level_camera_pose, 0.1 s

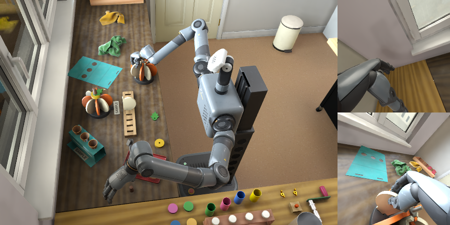R -192 1392 1510, -8 100 -1, -61 -4 79, 4, tips 17 37 123, 25 58 124, 6 56 124, -14 42 57. L -167 1116 495, 0 100 0, 83 0 56, 96, tips 17 13 122, 29 -106 123, 6 -107 125, -18 -107 121. Base. Camera 1541, 2 78 62, 100 -3 0
R452848628492600499439496579004t500500500i500500500m500500500r500500500 L458779374500600500583500556096t500500500i500500500m500500500r500500500 B500500500

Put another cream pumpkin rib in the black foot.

R452849628492600499439496579000t504534483i499483493m500482489r500499500
